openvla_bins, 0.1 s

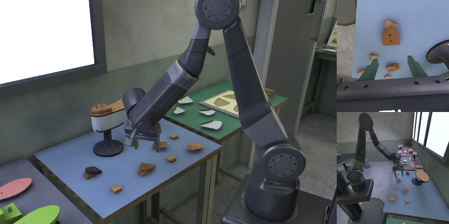R -75 123 1066, 9 66 74, -97 -12 22, 69. Base. Camera 647, 2 -91 -42

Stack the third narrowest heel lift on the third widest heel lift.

128 128 128 127 128 127 159 128 128 128
